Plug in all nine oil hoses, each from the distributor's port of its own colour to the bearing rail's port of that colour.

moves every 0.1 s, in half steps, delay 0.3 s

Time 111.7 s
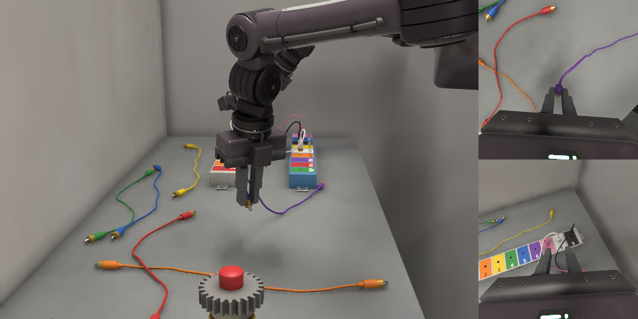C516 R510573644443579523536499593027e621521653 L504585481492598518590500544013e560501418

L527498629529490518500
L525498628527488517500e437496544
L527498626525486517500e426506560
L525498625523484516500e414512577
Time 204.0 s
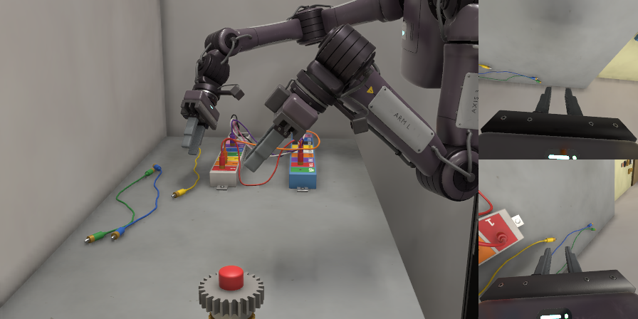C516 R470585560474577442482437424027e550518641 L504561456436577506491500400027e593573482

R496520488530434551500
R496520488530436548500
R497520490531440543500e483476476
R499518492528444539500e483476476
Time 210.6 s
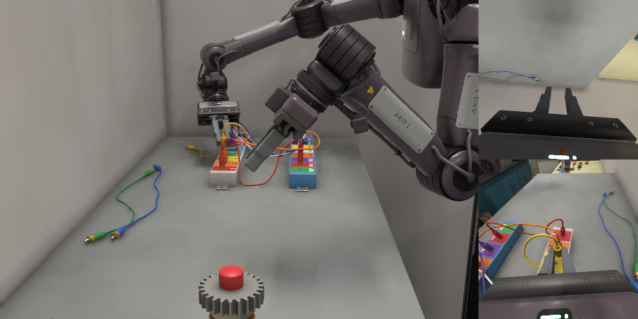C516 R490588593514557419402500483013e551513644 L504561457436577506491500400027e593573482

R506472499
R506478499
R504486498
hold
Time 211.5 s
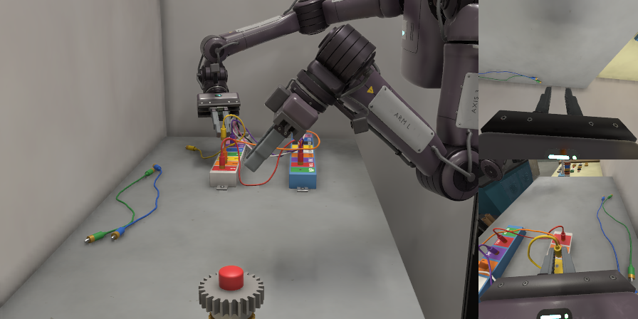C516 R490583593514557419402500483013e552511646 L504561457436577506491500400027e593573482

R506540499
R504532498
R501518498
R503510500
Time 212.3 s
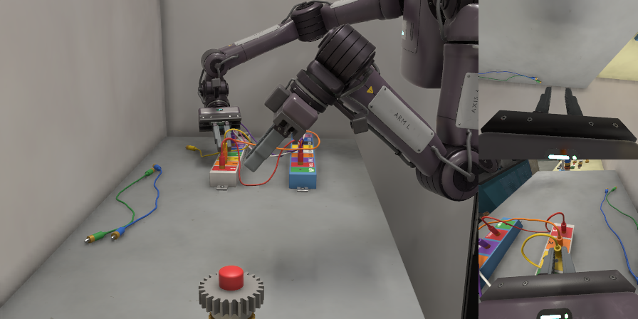C516 R490593593514557419402500483013e551516643 L504561457436577506491500400027e593573482

hold
hold
hold
R507506500504502501500
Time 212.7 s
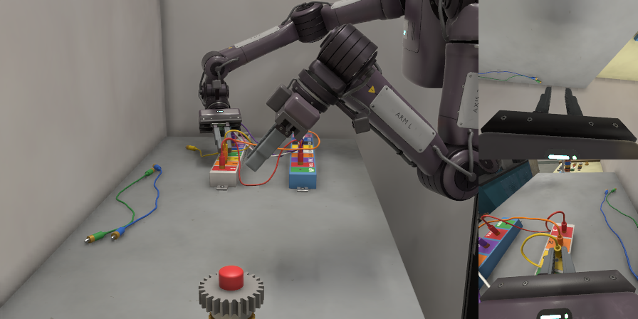C516 R490593594514556418402499483013e550516641 L504561456436577506491500400027e593572482

R510498497
R510496497503502500500
hold
R506498499
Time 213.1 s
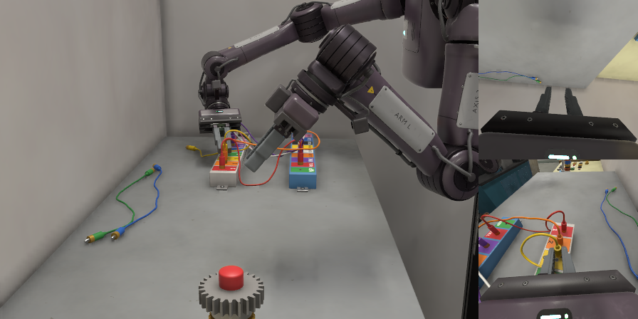C516 R490593594513557419401499483013e551516643 L504562456436577506491500400027e593573482

R506502499
R503508500
R503514502
hold
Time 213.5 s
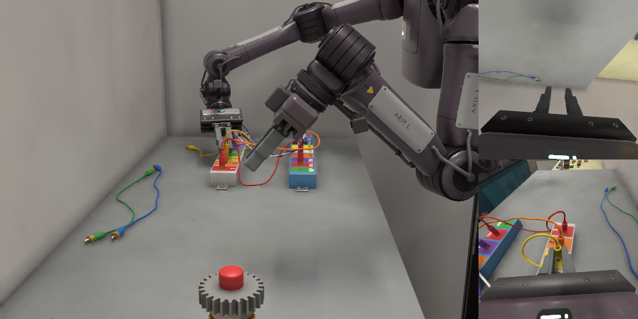C516 R491593593513557419401500484013e552516644 L504561457436577506491500400027e593573482

R503516502
hold
hold
R500518503
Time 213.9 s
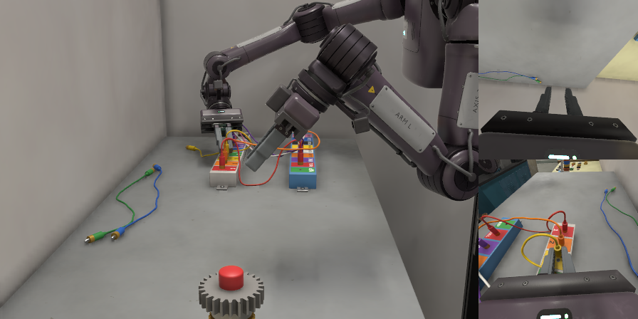C516 R491593594513556418401499484013e551517643 L504561456436577506491500400027e593573482

R500520503
R503518502
R506514502
R504512501
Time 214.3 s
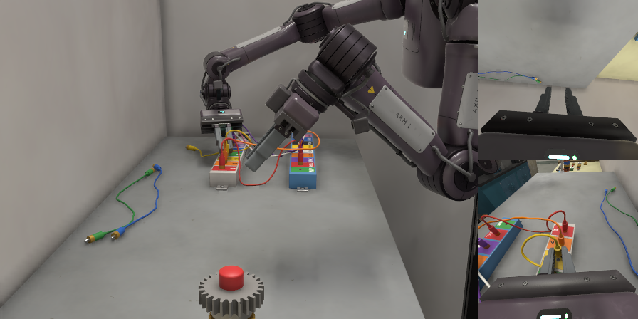C516 R491594594513556418401500484014e550517642 L504561456436577506491500400027e593573482

hold
hold
hold
R505506496
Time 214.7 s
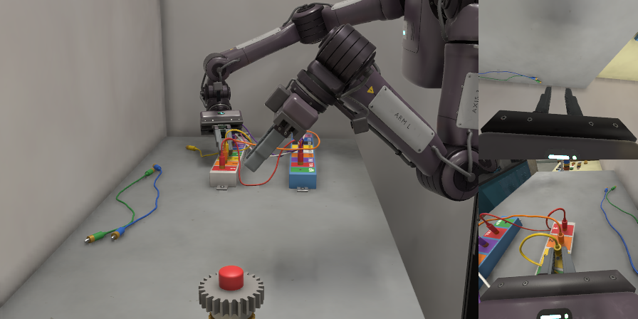C516 R491595594513556418401499484013e551517642 L504561456436577506491500400027e593573482

R503502495
R504500498
R504500501
hold
hold
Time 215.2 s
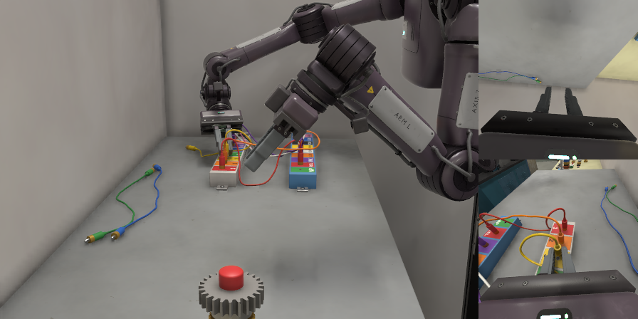C516 R491595594513557419401500484013e551517643 L504561457436577506491500400027e593573482

R505502493
R505502489
R505502489
hold
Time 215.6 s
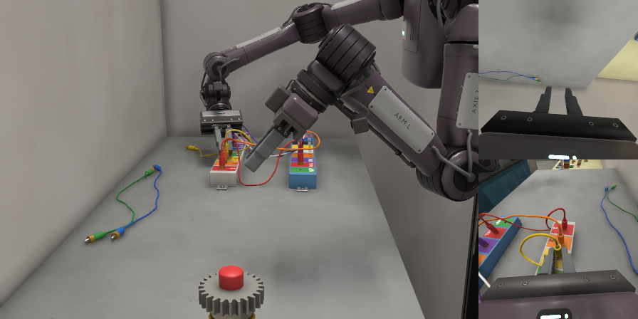C516 R491595594513557419401500484013e551517643 L504561456436577506491500400027e593573482

R505504496
R504506498
R503506502
R502506504
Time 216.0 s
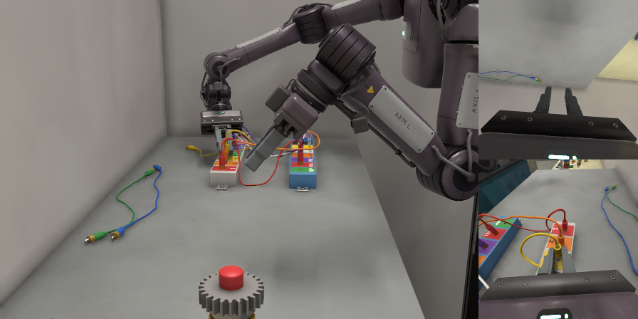C516 R491595593513557419401500484013e552517644 L504561457436577506491500400027e593573482

R502506504
R502506504
hold
hold
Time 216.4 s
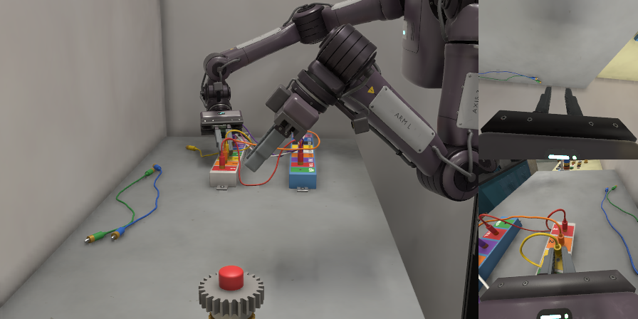C516 R491595593513556419401500484013e551517643 L504561456436577506491500400027e593573482

R503512502503496500500
R503516502504492501500
R504522501507488500500
R504522501507486500500
R504514498503484500500
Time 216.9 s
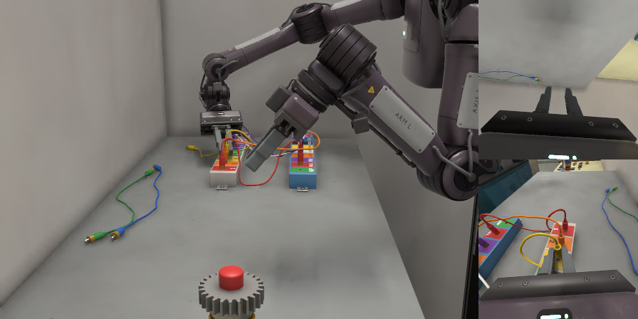C516 R491595593515556419402499481014e549516640 L504561456436577506491500400027e593573482

R503510500503484500500
R504508498504490501500
R504508498
hold
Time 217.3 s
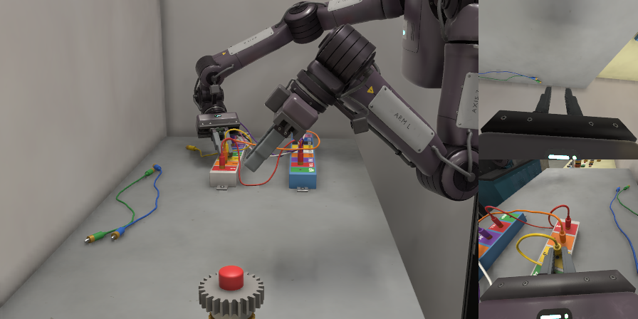C516 R491596594525557421405500470013e544515631 L504561456436577506491500400027e593573482

hold
R505504496500516500500e521510537
R506498495500530500500e551516584
R504494498500524500500e544512570
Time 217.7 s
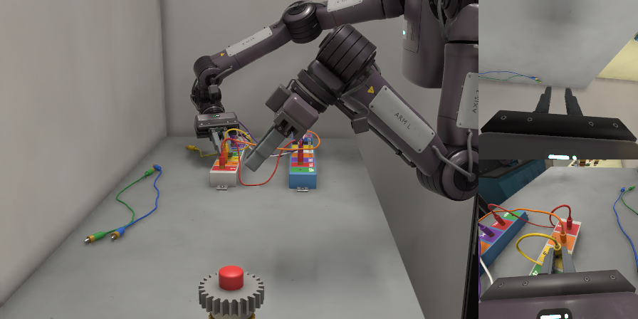C516 R491596594525557422405500469013e543515630 L504561457436577506491500400027e593573482

hold
hold
R502496494
hold
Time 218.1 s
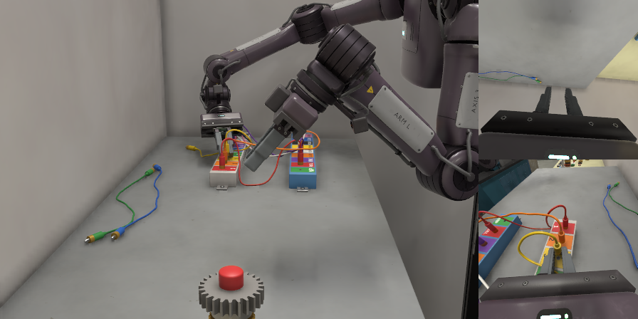C516 R491596594514557419401500484013e551517643 L504561457436577506491500400027e593573482

hold
R504490501
R504480501
R502468501
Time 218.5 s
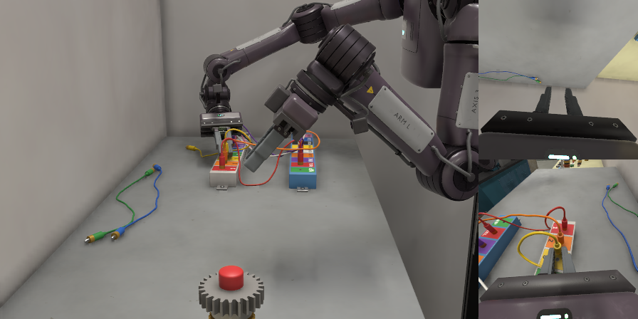C516 R491596593514557419401500484013e551517643 L504561456436577506491500400027e593572482

R500456503
R502448501
R503444500
R503446495499498504500
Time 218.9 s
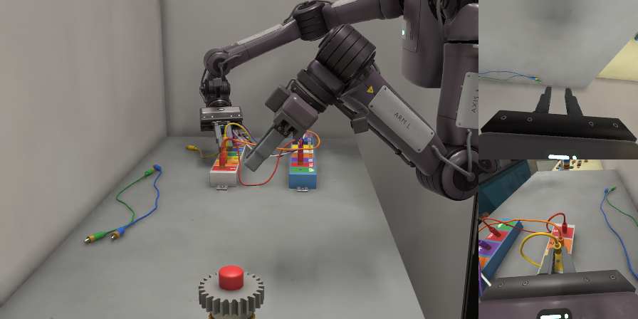C516 R491590594513557419401500484013e552514646 L504561457436577506491500400027e593572482

R500448490500496510500
R492458480502488526500
R485468470501480540500
R478482458504470554500
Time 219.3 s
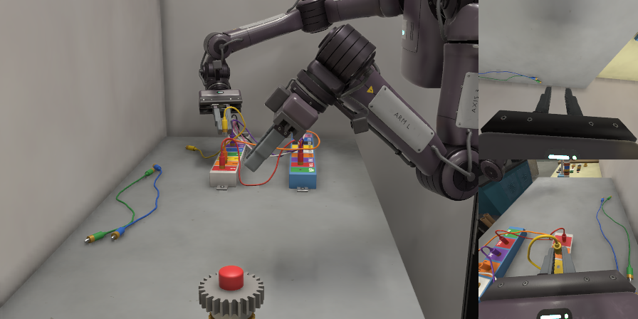C516 R491579593513558419402498483013e554510649 L504561457436577506491500400027e593572482

R471492451507464563500
R470498445509460570500
R469498444511458571500
R470500445512456570500
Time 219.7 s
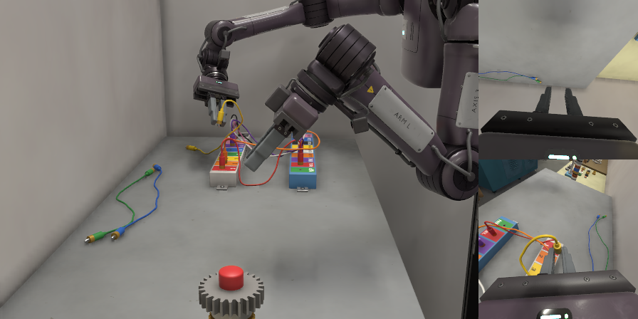C516 R485574584506564423416462462013e555506651 L504561457436577506491500400027e593572482

R469500447515454569500
R471508451517452566500
R473516454520452565500
R477528460521450564500
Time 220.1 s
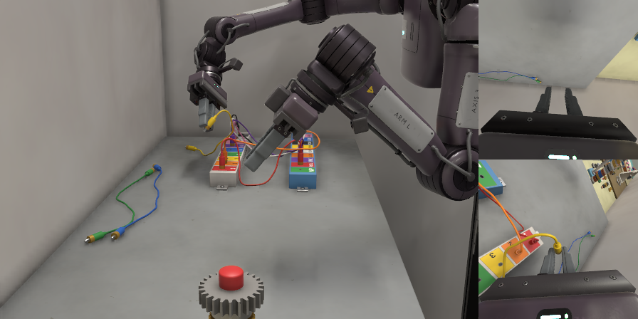C516 R478574572495571430463433435013e552504648 L504561457436577506491500400027e593572482

R481538465524450560500
R483546469526448560500
R483550471528446558500
R485552472530448555500
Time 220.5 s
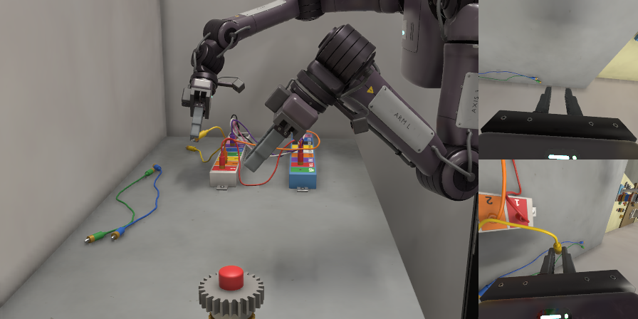C516 R472580563484577438523442422013e547501641 L504561456436577506491500400027e593572482

R485554472529450552500e476498451
R487560474526456543500
R487562476521466532500
R491554481515478520500
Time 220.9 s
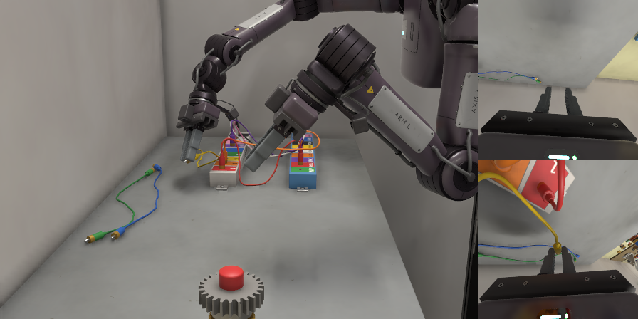C516 R469591557475581446566473430013e544501635 L504561456436577506491500400027e593572482

R492540487509488511500
R497526493
R503518500
R503508502499500502500
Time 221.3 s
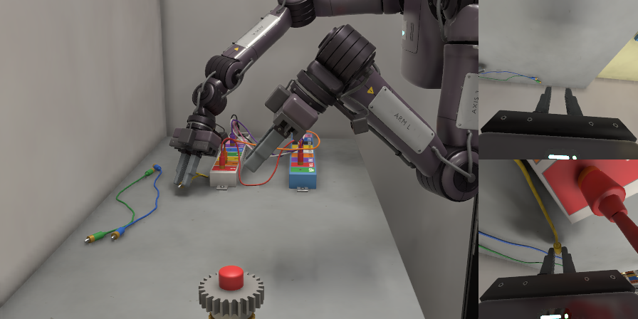C516 R465604552470582452584499446013e539505623 L504561456436577506491500400027e593573482

hold
hold
hold
hold
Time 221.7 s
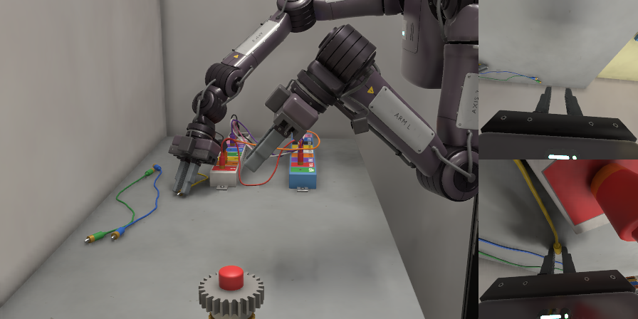C516 R465607552469582452584500446013e539507622 L504561456436577506491500400027e593573482

R502500501500500500514
hold
hold
hold
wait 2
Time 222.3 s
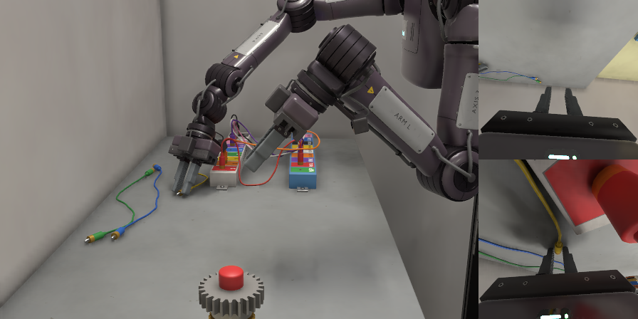C516 R465607552469582452584500446024e539507622 L504561456436577506491500400027e593573482

R506496512500504500500
R509496521500506500500
R507500517
R504502508
hold
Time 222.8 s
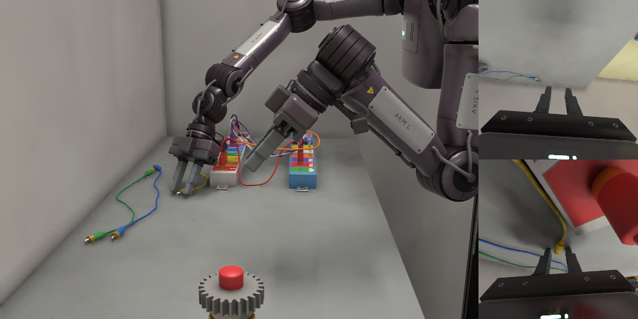C516 R465607552469582452584500445027e539507623 L504562456436577506491500400027e593573482

R503502500
hold
hold
hold
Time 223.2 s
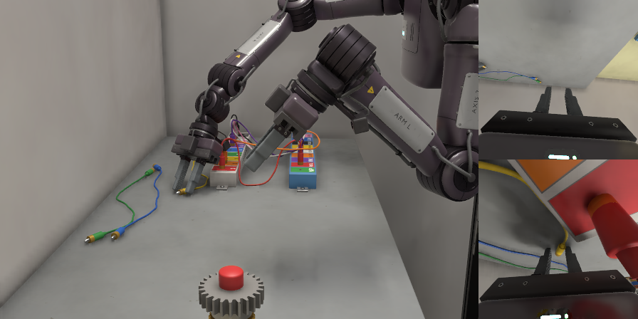C516 R466607555468582452583500444027e540507625 L504561456436577506491500400027e593573482

R503502500500500500473
hold
hold
hold
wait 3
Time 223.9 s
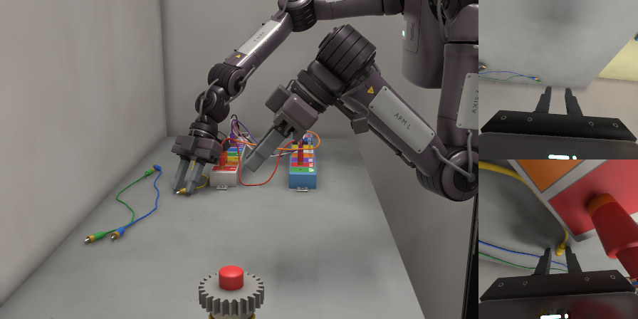C516 R466607555468582452583500444021e540507625 L504561456436577506491500400027e593573482

hold
hold
hold
R507478507498504496500
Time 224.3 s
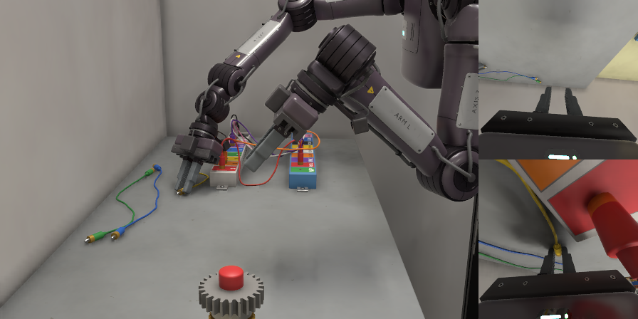C516 R466607555468582452583500444013e540507625 L504561456436577506491500400027e593573482

R512452514496508492500
R513432519489518485500
R518430523480528473500
R518436527473540462500
R518442530469548454500
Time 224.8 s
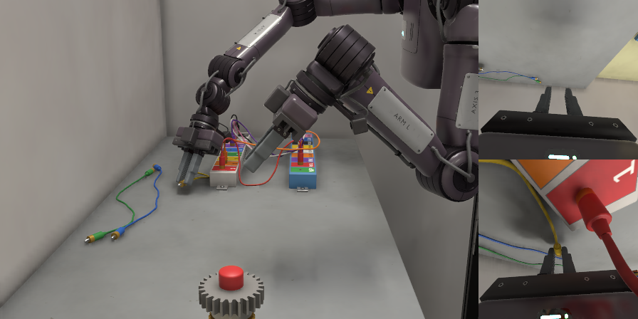C516 R468599557469582451578492438013e542502630 L504562456436577506491500400027e593573482

R519446528468550448500
R520448527470552445500
R521450529472552442500
R523454530475550438500
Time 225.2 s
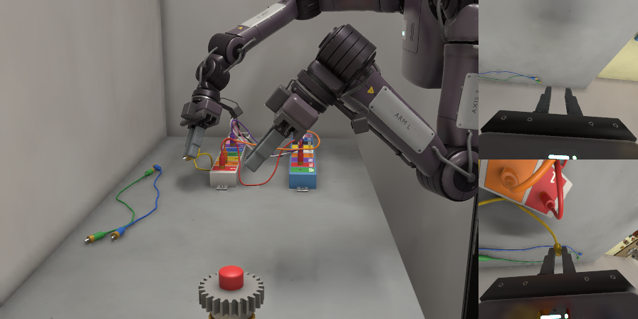C516 R471586563478579442545456422013e547501641 L504561456436577506491500400027e593573482

R525464534476550437500
R527474538479550436500
R529484545480548435500
R534492549483546434500e511512515
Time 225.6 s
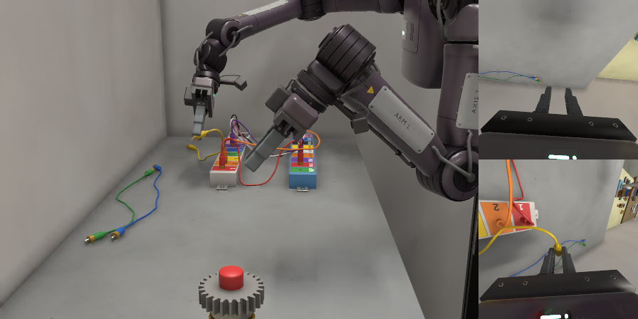C516 R476576570489574434487433427013e551502647 L504561456436577506491500400027e593573482

R536496550484544432500e511508512
R535498551488544430500
R534500549491540430500
R534502546491536433500
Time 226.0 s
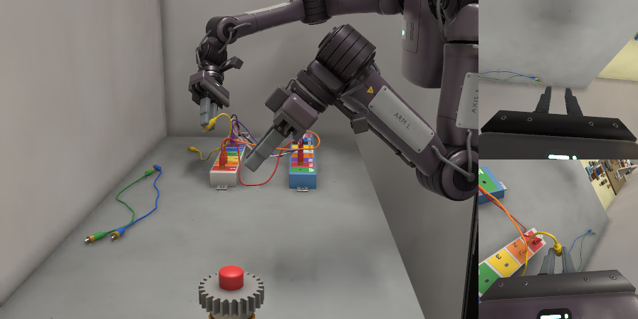C516 R482574580500567426432445451013e555505652 L504561457436577506491500400027e593573482

R530512538494530442500
R523524530498524454500
R516540519499514470500
R510550510500508483500
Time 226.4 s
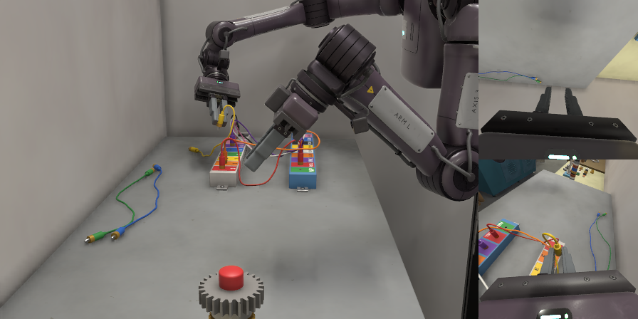C516 R488575590509560421405480475013e556507652 L504561457436577506491500400027e593573482

R506548502
R504542501
R503528500
R503516500
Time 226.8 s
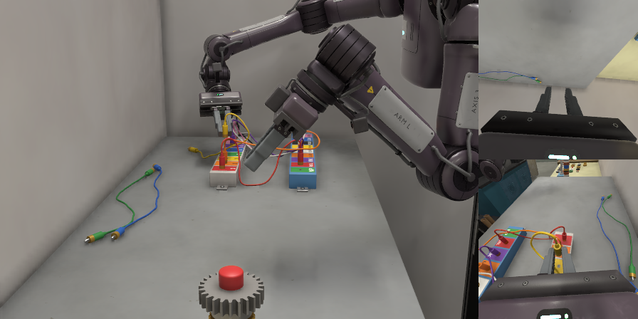C516 R491584594513557419401501485013e554511649 L504561457436577506491500400027e593573482

hold
R504500498
hold
hold
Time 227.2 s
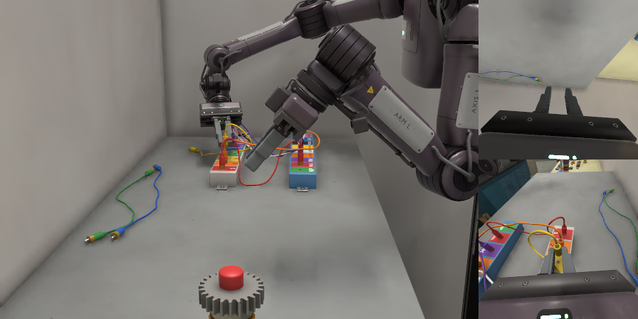C516 R491589594513558419401500484013e553514647 L504561457436577506491500400027e593573482

hold
R504508505
R504518512
R503518510
R505514503
R506510499
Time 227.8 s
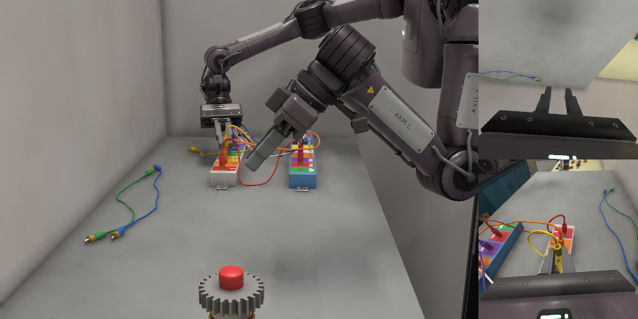C516 R491591595513558419401500484013e553514646 L504561457436577506491500400027e593573482

R504510498
R503512500
R503512500
R503512500
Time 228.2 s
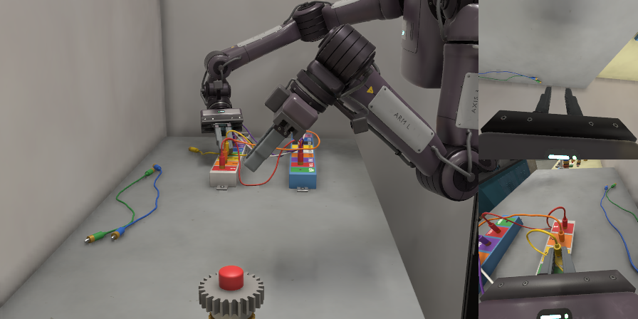C516 R491595596513558419401500484013e552516644 L504561457436577506491500400027e593573482

hold
hold
hold
R502510501
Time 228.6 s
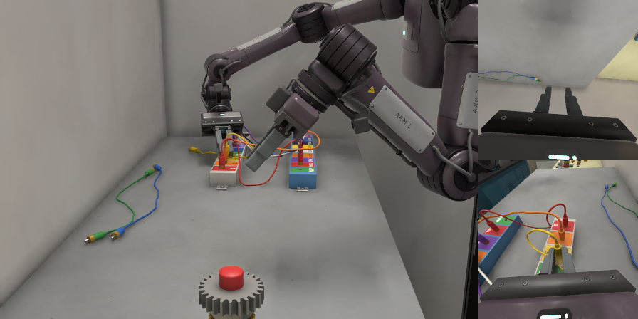C516 R491596596513557419401500484013e551516643 L504561457436577506491500400027e593573482

R502516504
R502518504504500501500
R502516504
R502516504
hold
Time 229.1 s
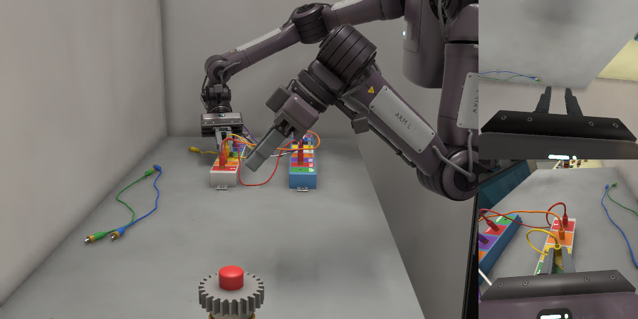C516 R491597596513556419401500484013e550517642 L504561456436577506491500400027e593573482

hold
R502520504506502502500
R502522504
R502524504
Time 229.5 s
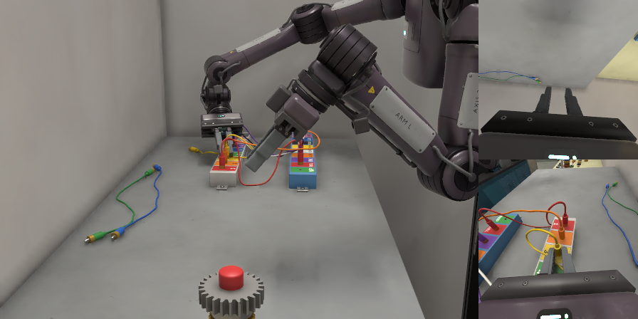C516 R491597596514557419401500484013e550517641 L504561456436577506491500400027e593573482

R502524504507500500500
R502524501
hold
hold
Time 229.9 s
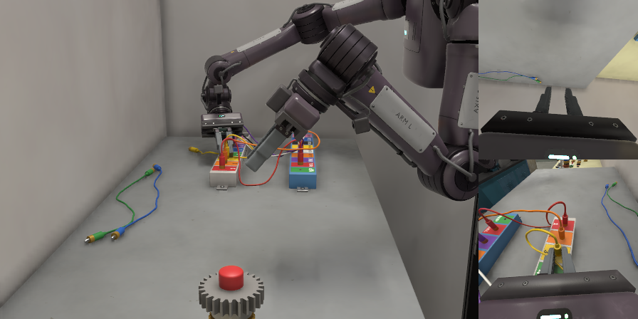C516 R491597596513557419401500484013e550517642 L504561456436577506491500400027e593573482

R503526502510500502500
R502528504513500502500
R502528504504502501500
R501528506494502498500
R502528504500500500500
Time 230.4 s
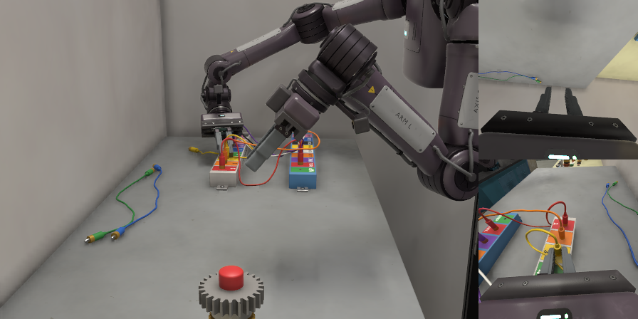C516 R491597596513559420401500484013e550517642 L504561456436577506491500400027e592573482

R502528501512500501500
hold
R502528501509502501500
hold
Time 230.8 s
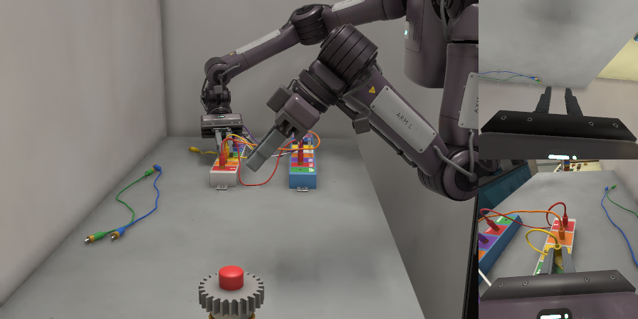C516 R491597596514555418401500484013e549518640 L504561456436577506491500400027e592573482

hold
R502510501504500501500
R503498500503500500500
R503494500
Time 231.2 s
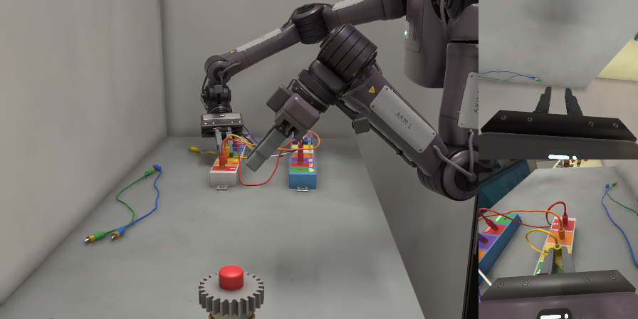C516 R491597596513557419401500484013e550517641 L504561456436577506491500400027e592573482

hold
hold
hold
R503496500499500502514
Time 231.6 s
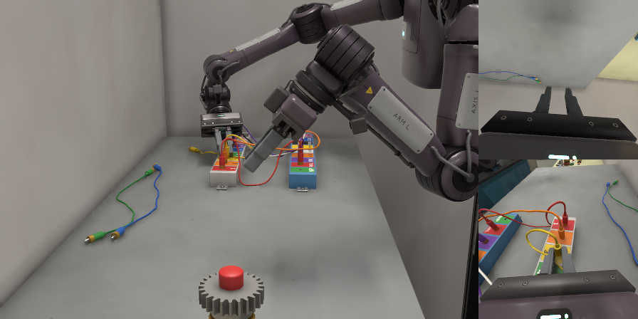C516 R491597596514558420401501484013e551517643 L503562457436577506491500400027e593573481

R503498500
hold
hold
hold
hold
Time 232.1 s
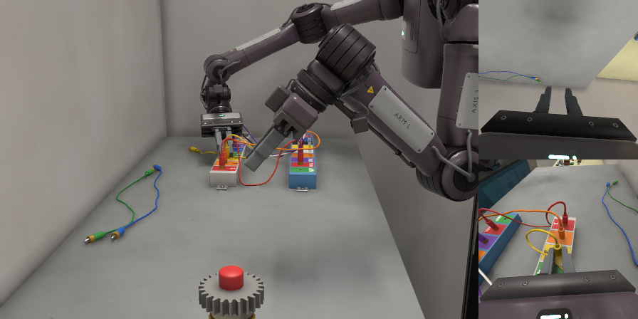C516 R491597596514558420401501484013e551517643 L504561457436577506491500400027e593573482

R504500498
hold
hold
hold
